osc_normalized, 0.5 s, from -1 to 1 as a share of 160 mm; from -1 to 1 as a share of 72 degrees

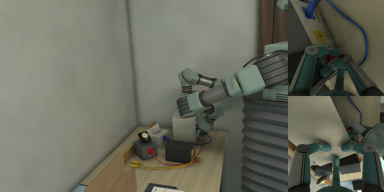R 574 -9 150, 2 1 -100, -91 42 -1, 31, tips 0 -23 133, 20 12 132, -20 13 133. L 528 -47 34, 58 -13 -80, -73 -52 -45, 21, tips 0 -26 98, 11 10 125, -6 13 123. Base. Camera -282 1076 625, 73 -65 -24, -68 -73 -8

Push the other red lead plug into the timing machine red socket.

[0.043, 0.030, 0.031, 0.000, 0.000, 0.000, 0.40, 0.000, 0.000, 0.000, -0.001, -0.008, 0.008, 0.006, -0.002, 0.000, -0.082, -0.063, 0.002, 0.000, 0.000, 0.000, 0.92, 0.000, 0.000, 0.000, 0.000, 0.000, 0.000, 0.000, 0.000, 0.000, 0.000, 0.000, 0.000]
